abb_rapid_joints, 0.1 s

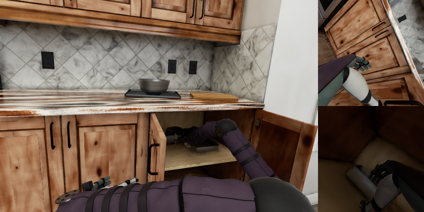R joints -1 39 -47 86 -30 -27 34, 728 -635 69, 54 -26 -80, 74 -30 60, 65, tips 15 2 139, 21 82 140, 4 82 141, -12 83 136, -28 85 121. L joints -1 13 -17 95 69 67 0, 572 158 232, -8 -100 1, -93 8 37, 114, tips 15 24 137, 21 -109 141, 4 -109 141, -13 -110 136, -28 -111 118. Torso joints 24. Camera 227 598 610, 43 -88 -21, -89 -45 5
T_ROB_R: MoveAbsJ [-1.1,39.5,-47.3,86.1,-30.3,-27.1,34.4], vmax, fine, tool0;
T_ROB_R: g_MoveTo 64.5;
T_ROB_R: Set_thumb [15.2,2.2,139.4];
T_ROB_R: Set_index [20.9,81.7,140.3];
T_ROB_R: Set_middle [4.1,81.7,140.5];
T_ROB_R: Set_ring [-12.0,82.7,136.4];
T_ROB_R: Set_little [-27.8,85.2,120.9];
T_ROB_L: MoveAbsJ [-0.8,12.5,-16.7,94.8,68.5,66.8,-0.3], vmax, fine, tool0;
T_ROB_L: g_MoveTo 114.2;
T_ROB_L: Set_thumb [15.0,24.4,137.4];
T_ROB_L: Set_index [21.1,-109.3,140.6];
T_ROB_L: Set_middle [4.0,-109.3,140.5];
T_ROB_L: Set_ring [-12.5,-110.0,135.9];
T_ROB_L: Set_little [-28.1,-111.1,118.1];
Set_torso [24.2];

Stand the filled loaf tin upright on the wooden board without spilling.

T_ROB_R: MoveAbsJ [0.8,46.2,-48.0,73.1,-25.1,-15.8,37.6], vmax, fine, tool0;
T_ROB_R: g_MoveTo 65.0;
T_ROB_R: Set_thumb [15.2,2.1,139.4];
T_ROB_R: Set_index [20.9,82.5,140.5];
T_ROB_R: Set_ring [-12.0,82.9,136.4];
T_ROB_R: Set_little [-27.8,85.7,121.1];
T_ROB_L: MoveAbsJ [-0.8,12.5,-16.7,94.7,68.5,66.9,-0.3], vmax, fine, tool0;
